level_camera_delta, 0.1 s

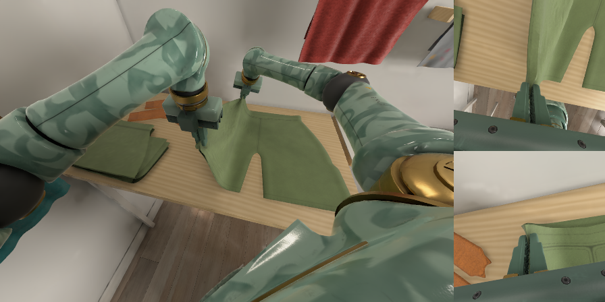R 78 365 671, -9 86 50, 98 17 -14, 4. L -66 276 280, 2 100 10, 97 0 -23, 4. Base. Head -34 49. Camera 1269, 0 75 66, 100 0 0

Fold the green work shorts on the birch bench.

R500500500500500500496 L500500500500500500496 B494494500 E500500
